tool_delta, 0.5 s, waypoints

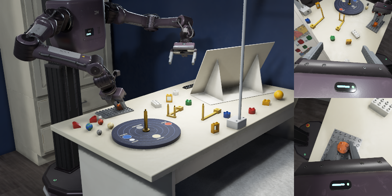R -146 577 1659, 29 79 55, 90 -2 -44, 31. L 167 423 1880, -22 57 -79, -96 0 27, 110. Base. Camera 604, -1 31 95, 100 3 0

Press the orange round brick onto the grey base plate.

R501500498501498500469 L502500500500500500500 B500500500
